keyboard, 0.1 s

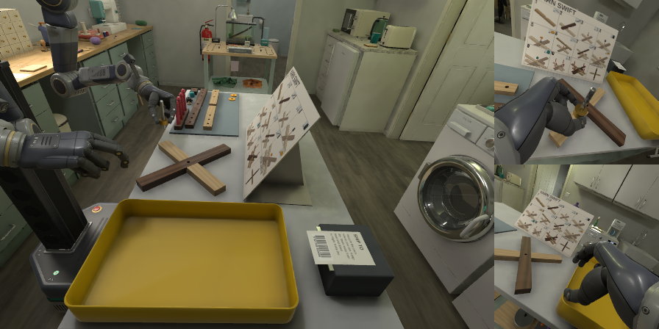R -272 322 411, 37 85 37, 88 -45 16, 54, tips 15 12 124, 24 81 125, 6 81 125, -10 40 66, -21 39 59. L -244 357 715, 18 53 -83, -98 1 -20, 13, tips 15 -27 124, 15 -64 125, 7 -45 63, -10 -43 56, -22 -42 50. Base. Camera 1276, 4 58 81, 100 -6 0

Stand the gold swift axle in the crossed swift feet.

R> s1 x1 L> s1 x13 B 11 -13 0.0
